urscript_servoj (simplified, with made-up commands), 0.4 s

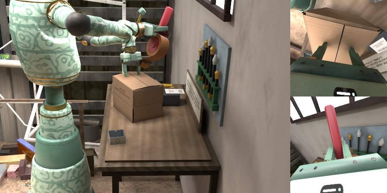R joints 48 97 -60 134 -12 -37 118, 470 -375 1344, 99 14 -5, 14 -99 4, 22. L joints 43 -4 -53 74 75 -113 6, 433 -71 1024, 2 -21 -98, 100 7 1, 70. Torso joints 521. Base. Camera -275 -1901 1693, 37 85 -38, 92 -39 2
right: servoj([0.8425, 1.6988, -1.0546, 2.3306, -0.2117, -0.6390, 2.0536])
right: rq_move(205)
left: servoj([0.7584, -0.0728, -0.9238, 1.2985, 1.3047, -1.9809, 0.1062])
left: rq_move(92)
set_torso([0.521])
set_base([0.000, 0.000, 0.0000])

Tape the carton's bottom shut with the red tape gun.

right: servoj([0.6899, 1.4139, -1.1750, 2.2560, -0.6995, -1.0297, 2.3762])
right: rq_move(255)
left: servoj([0.7546, -0.0729, -0.9247, 1.2945, 1.2996, -1.9710, 0.0996])
left: rq_move(93)
set_base([0.000, 0.000, -0.0001])
